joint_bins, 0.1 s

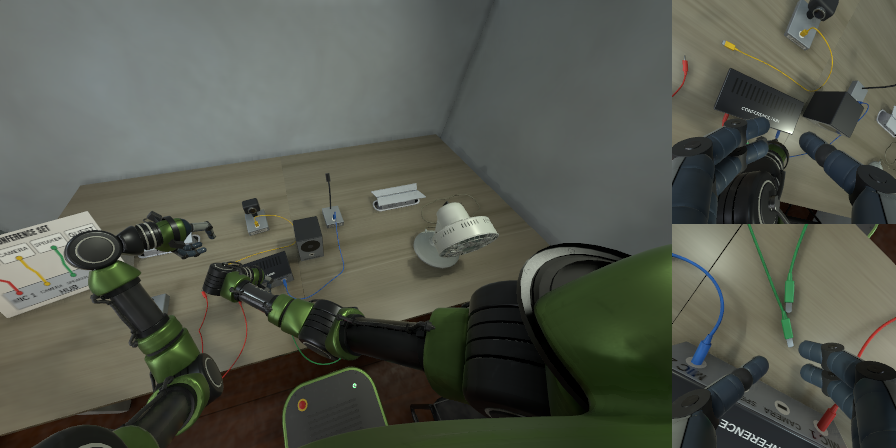R joints -49 34 55 -37 -100 -91, 481 146 843, -15 -8 -98, -67 74 4, 27, tips 0 -22 146, 12 21 147, -12 22 147. L joints 20 18 123 63 -100 128, 565 239 1125, 37 -27 -89, 37 -83 41, 26, tips 0 22 146, 12 -21 146, -12 -21 147. Torso joints 660. Base. Camera 107 -18 1660, 60 -18 -78, -28 -96 0

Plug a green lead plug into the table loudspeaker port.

128 129 125 127 129 127 54 128 128 128 128 128 128 128 128 128 128 128 128 127 129 129 53 128 128 128 128 128 128 128 128 128 128 128 128 128
